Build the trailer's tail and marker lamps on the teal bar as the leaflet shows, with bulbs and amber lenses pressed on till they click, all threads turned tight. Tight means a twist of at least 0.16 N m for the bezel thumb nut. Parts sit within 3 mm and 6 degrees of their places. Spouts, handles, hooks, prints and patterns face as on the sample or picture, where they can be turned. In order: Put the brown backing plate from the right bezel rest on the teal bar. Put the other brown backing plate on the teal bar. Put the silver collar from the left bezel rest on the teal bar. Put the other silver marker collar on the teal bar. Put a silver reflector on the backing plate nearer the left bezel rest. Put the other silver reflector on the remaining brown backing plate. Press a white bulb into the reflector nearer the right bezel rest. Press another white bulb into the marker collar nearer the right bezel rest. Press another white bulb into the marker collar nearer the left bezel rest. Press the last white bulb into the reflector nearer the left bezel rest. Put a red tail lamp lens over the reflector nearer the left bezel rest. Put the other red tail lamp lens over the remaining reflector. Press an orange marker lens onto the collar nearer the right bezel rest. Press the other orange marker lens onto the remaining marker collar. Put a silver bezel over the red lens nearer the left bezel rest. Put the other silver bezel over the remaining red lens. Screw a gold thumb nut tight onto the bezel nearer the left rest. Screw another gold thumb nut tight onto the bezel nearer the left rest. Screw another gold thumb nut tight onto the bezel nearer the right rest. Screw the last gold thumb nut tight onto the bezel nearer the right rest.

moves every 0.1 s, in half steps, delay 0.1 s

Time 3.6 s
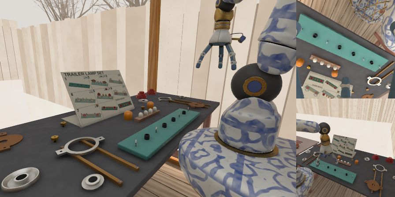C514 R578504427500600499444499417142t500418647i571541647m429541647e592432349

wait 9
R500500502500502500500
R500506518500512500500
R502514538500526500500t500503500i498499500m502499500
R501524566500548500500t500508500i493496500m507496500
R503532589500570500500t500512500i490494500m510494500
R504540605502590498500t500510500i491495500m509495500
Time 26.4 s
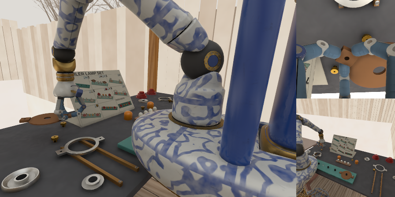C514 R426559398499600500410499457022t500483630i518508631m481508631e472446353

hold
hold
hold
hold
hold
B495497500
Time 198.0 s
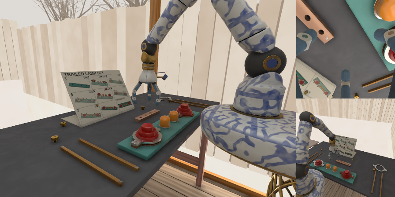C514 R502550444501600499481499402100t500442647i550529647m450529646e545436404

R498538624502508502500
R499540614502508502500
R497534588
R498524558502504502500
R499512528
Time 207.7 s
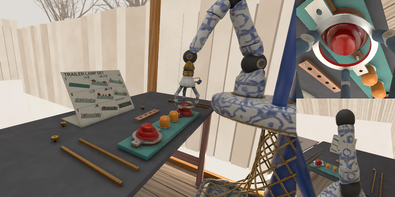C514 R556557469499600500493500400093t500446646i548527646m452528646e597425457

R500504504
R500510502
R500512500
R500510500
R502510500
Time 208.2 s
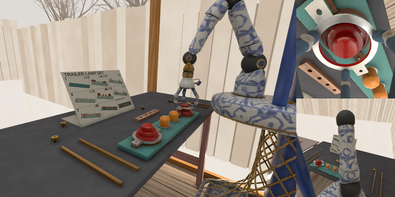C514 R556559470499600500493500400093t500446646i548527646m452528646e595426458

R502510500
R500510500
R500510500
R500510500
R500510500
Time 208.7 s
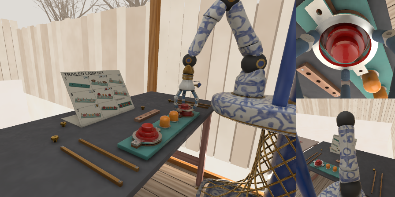C514 R556562470499600500493500400093t500446646i548527646m452528646e593427458

R500510502
R500510502
R500510500
R500510500
R500510500
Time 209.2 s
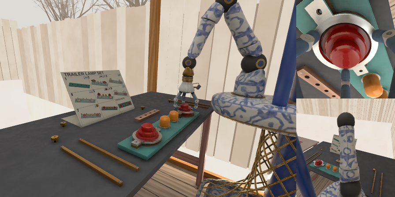C514 R556565470499600500493500400093t500446646i548527646m452528646e590429459

R500510500
R500512500
R500510500
R500500500
hold
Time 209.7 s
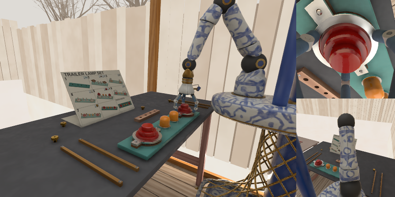C514 R556567470499600500493500400093t500446646i548527646m452528646e588430459

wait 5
R500498500
hold
R502502500498500498500
R502508500
hold
R502502498
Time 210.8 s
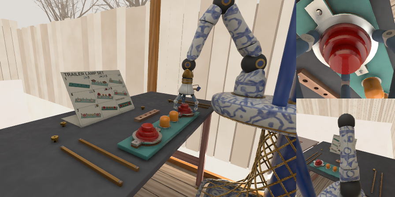C514 R556568470500600499493499400093t500446646i548527646m452528646e587431460

R502500498
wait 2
Rt500517498i476487496m525486496
Rt500506500i489494500m512493500
Rt500497500i501501500m500500501
Rt500494500i504503500m497502500
Rt500493500i504504500m496503500
R500502500t500494500
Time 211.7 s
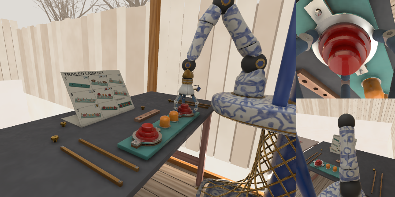C514 R556568469500600499493499400100t500442647i550529646m450529647e588431460

Rt500496500m497502500
Rm499500500
Ri500499500
Rm501500500
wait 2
R500478500t500501500
R500454502t500503500i497499500m502499500
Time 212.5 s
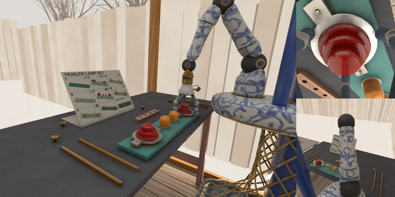C514 R556568470500600499493499400105t500438647i552529646m448530647e589430460

R499432506t500509500i492496500m506496500
R498424516t500512500i489494500m510494500
R495440546t500510500i489494500m510494500
R492462578t500506500i489494500m510494500
R487478609t500504500i490494500m510494500
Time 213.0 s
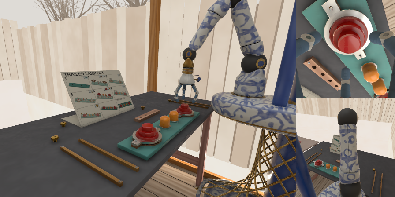C514 R556552476500600499493499400080t500451647i540523646m458524647e601423462

R485484627t500507500i490494500m510494500
R486490637t500511500i490494500m511494500e473518548
R486498639t500512500i490494500m511494500
R486510637t500512500i496498500m505497500
R486520637504500500500t500511500i496498500m505497500
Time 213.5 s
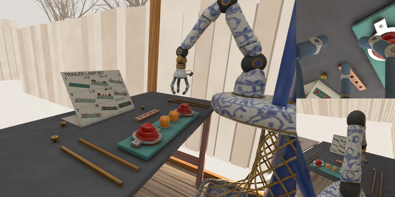C514 R552549510500600498493498400048t500465647i526515647m474515647e594429476

R487530635t500503499i495497499m505497498
R487538631t500501500i498499500m502499500
R488544625t500502500i499499500m502499500
R487544615t500506499i496498498m505497498
R489538587t500499500i501500500m500499500
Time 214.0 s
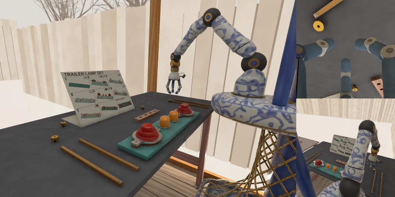C514 R549558544501600498493499400036t500472646i522513646m478513646e585444497

R492528560t500500501m498501501
R495514530e491522513
Rt500501500
hold
hold
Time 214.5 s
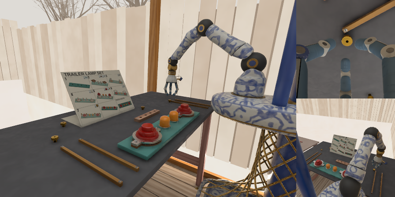C514 R548563555500600499493499400037t500474647i523513646m477513647e583450502

R498518498
R497536494
R497546494
R499546494
R498538496
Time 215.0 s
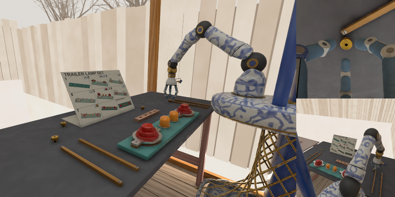C514 R547570554500600499493500400037t500474646i523513646m477513647e581455504

R500526498
R500512500
R500504500
hold
Rt500503500i498499500m503498499
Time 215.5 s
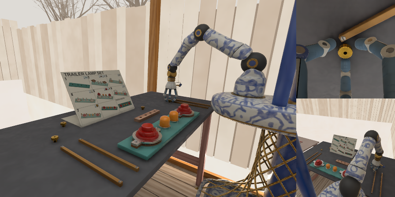C514 R547575554500600500493500400037t500474646i523513646m477513647e580457505

Rt500508500i493497500m508495499
Rt500512500i490495500m511494500
Rt500506500i495497500m505498500
Rt500503498i496497498m505498498
Rt500505497i492496496m508495495
Rt500505497i494497496m507495496
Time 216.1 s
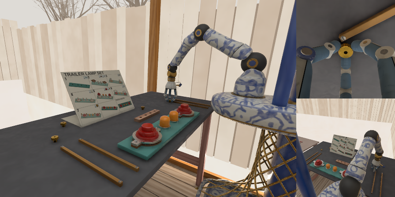C514 R547575554500600500493500400020t500482646i516509646m485510647e580457505

Ri494497497m505496497
hold
Ri495497498m505496497
hold
R500496500
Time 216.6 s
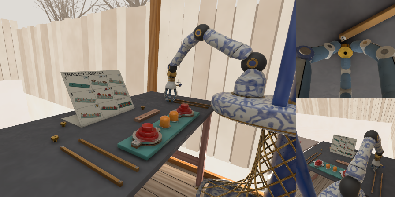C514 R547575554500600500493500400020t500482646i516509646m485509646e580457505

R500478500
R501458494500496500500
R495452473500492500500
R487456446500488500500
R478460413500480500500e500452440
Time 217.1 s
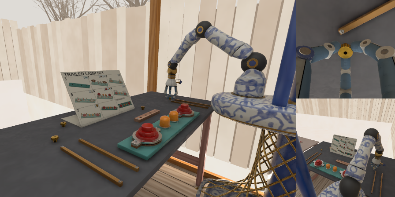C514 R546567550500600500497500400020t500482646i516509646m485509646e583449500

R475462387500474500500
R472464373500472500500
R471466370500468500500t500506498i493496497m507494497
R471468370500466498500t500507497i492496496m508494496
R471468370500464498500i492495496
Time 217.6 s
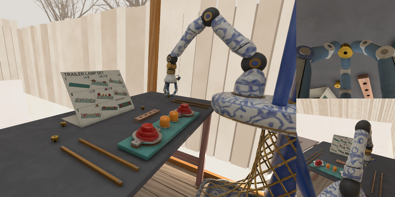C514 R539558520499600501522501402019t500482646i515509646m485508646e585437481

R471472368498464500500m509494495
R471474368498462500500e510480439
R471478368498462500500t500506497i494496497m507494496e506486440
R471480366500460500500i495497498m506495497
R469484366500460500500t500505498i496497498m505496497
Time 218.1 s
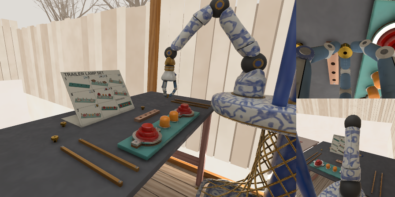C514 R531551485499600501553501415019t500482646i515509645m485508646e587431465

R469488366498462500500
R471492366498462500500
R471494368500462500500
R471498366500464500500e481516448
R469502366498464500500e479522446
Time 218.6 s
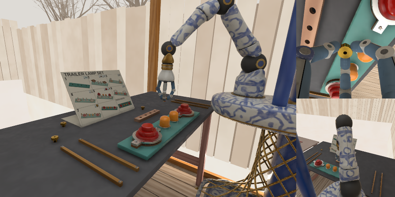C514 R523548450499600501579501439020t500482646i515509646m484508646e585433452

R471504366498466502500
R471506368500468502500t500506497i494496497m507495496
R473506371500472500500t500506498i495497498m505495498
R474510381498474500500t500505498i496497498m505496498
R481522412498480502500
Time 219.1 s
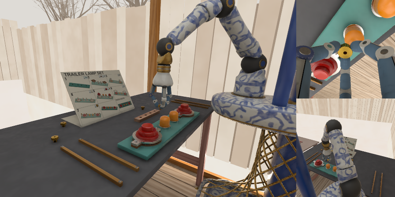C514 R515550416500600501593501465020t500482646i515509646m484508646e578443438

R487536444500486502500t500506497i495496497m507495496
R494546475t500507497i494496497m508494496
R499548492t500505498i496497498m505496497
R500530500
hold
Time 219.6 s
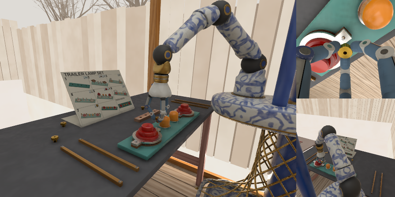C514 R513560405499600501596501473020t500482646i515509645m484508646e573450434

hold
hold
R498500502
R496500502498500500500
R496500502
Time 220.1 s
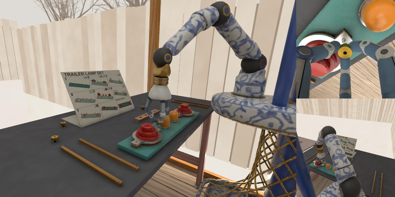C514 R512561405499600501596501473020t500482646i515509645m484508646e572450434

R494500503
R496504502500500502500e501502494
R498508502e501502492
R500508500
R500508500
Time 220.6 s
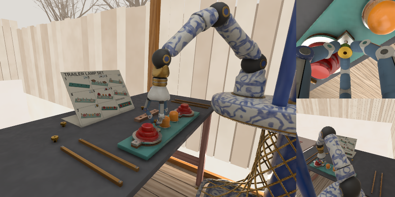C514 R511562406498600500596502473020t500482646i515509645m484508646e572451433

R500510500
R502510500
R502510500
R500510500
R500508500
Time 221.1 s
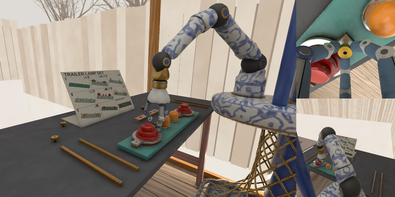C514 R512565405498600500596502473020t500482646i515509645m484508646e571453433

hold
hold
R500498502496550500500t500506497i496496498m506495497
R500496502490598497500t500507497i495496498m507495497
R500498502488620499500i494495497m508494496
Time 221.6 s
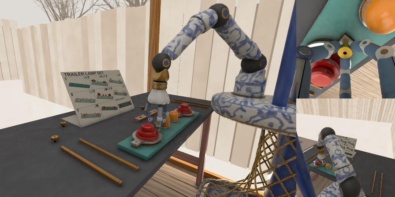C514 R512565405498600498581500442020t500482646i515508645m484508646e572452432

R502498502488622499500t500509496i493495496m509493495e518490476
R502498502488622497500t500509496i491494495m510492494
R502498502488622497500t500510495m511491493
R502498504489622493500
R502498502491622491500t500509496i491493495
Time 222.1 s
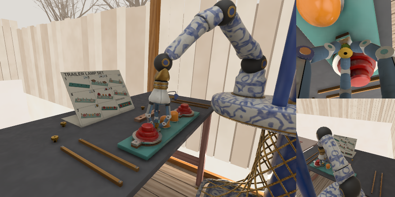C514 R512565405494599491483490402019t500483645i515509645m484509646e576451426

R500498502493622489500e516508461
R502498502493622489500
R502498502493620489500
R502498502491620489500
R502498502493622489500e516514463
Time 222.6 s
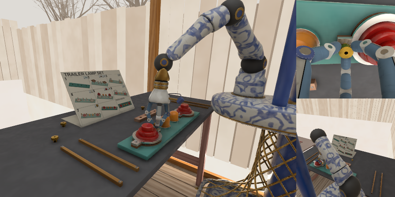C514 R511565405494599491404492472019t500483645i516509646m485509645e580453417

R502498502493622489500
R502500502493622489500
R502500502491622489500e513518469
R502498500493620489500i488494494m508491495
R502498500493620489500
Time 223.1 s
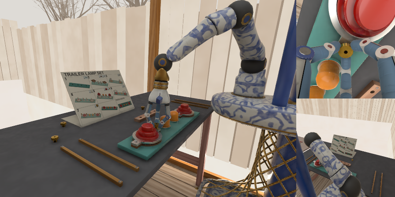C514 R511565406494599492432502574019t500482646i517508646m486509645e583458408

R502500500493622489500
R502500502493622489500e513520471
R502500502493622489500
R502500500493622491500
R502498500493622491500t500511495m507492496e510522477
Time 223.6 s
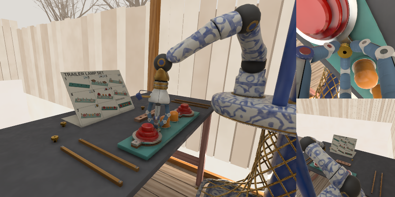C514 R512565406494599492537510593019t500481646i515508645m485507645e586463402

R500498500493622489500
R500498500491622489500
R500498502493614491500t500508496i493496496m507494496e508520483
R502494502495572493500t500503499i498498499m503498499
R502490502498528498500t500499500i501500500m501500499
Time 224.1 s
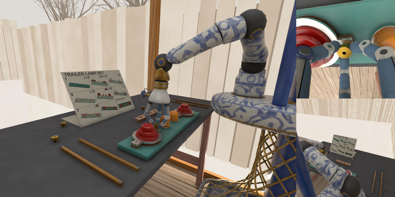C514 R512565405494599491597507521020t500481646i514508645m483507646e588468397

R500490502t500499500i502500500m500501499
Rt500498499i502501500m499501499
Rt500498499i503501500m499501499
Rt500498500
R500498500500490500500
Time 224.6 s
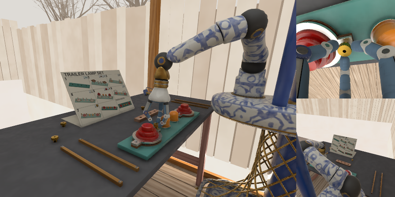C514 R512564406494599491598507519026t500478646i518509645m482509645e588467397

R502492500504450504500i501501500
R502486502507406509500t500499500i502502501m499502501e499478512
R502488502507384511500m498502501e496476516
R500496500507378511500m498502501e492478519
R500498500507378511500i501501501
